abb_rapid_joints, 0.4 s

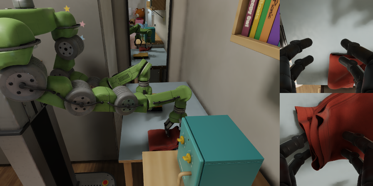R joints -24 52 6 29 145 111 -12, 614 43 800, -7 0 -100, -100 0 7, 56, tips 18 -36 147, 18 36 147, -18 35 147, -18 -36 147. L joints -2 -26 78 65 110 160 -68, 450 183 888, 0 0 -100, 100 0 0, 50, tips 19 33 146, 18 -33 146, -18 -33 147, -18 33 146. Torso joints 675. Base. Camera 407 -654 1444, 2 88 -48, 100 -4 -2
T_ROB_R: MoveAbsJ [-23.6,52.1,6.2,29.3,145.5,110.9,-12.3], vmax, fine, tool0;
T_ROB_R: g_MoveTo 55.6;
T_ROB_R: Set_thumb [18.4,-35.9,146.8];
T_ROB_R: Set_index [18.4,35.7,146.8];
T_ROB_R: Set_middle [-18.4,35.3,146.6];
T_ROB_R: Set_ring [-18.4,-35.7,146.8];
T_ROB_L: MoveAbsJ [-2.3,-26.3,77.8,65.5,109.6,159.7,-68.1], vmax, fine, tool0;
T_ROB_L: g_MoveTo 49.7;
T_ROB_L: Set_thumb [18.8,32.7,146.3];
T_ROB_L: Set_index [18.4,-32.9,146.5];
T_ROB_L: Set_middle [-18.4,-32.8,146.6];
T_ROB_L: Set_ring [-18.4,32.8,146.5];
Set_torso [675.5];
Set_base [0.0,0.0,0.0];

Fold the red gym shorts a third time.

T_ROB_R: MoveAbsJ [-24.1,47.6,8.7,34.7,144.5,107.8,-10.3], vmax, fine, tool0;
T_ROB_R: g_MoveTo 56.1;
T_ROB_R: Set_thumb [18.4,-36.0,146.8];
T_ROB_R: Set_index [18.4,36.1,146.8];
T_ROB_R: Set_middle [-18.4,35.7,146.7];
T_ROB_R: Set_ring [-18.4,-35.6,146.9];
T_ROB_L: g_MoveTo 49.9;
T_ROB_L: Set_thumb [18.8,32.5,146.3];
T_ROB_L: Set_index [18.4,-32.6,146.4];
T_ROB_L: Set_middle [-18.4,-32.3,146.5];
T_ROB_L: Set_ring [-18.4,32.3,146.4];
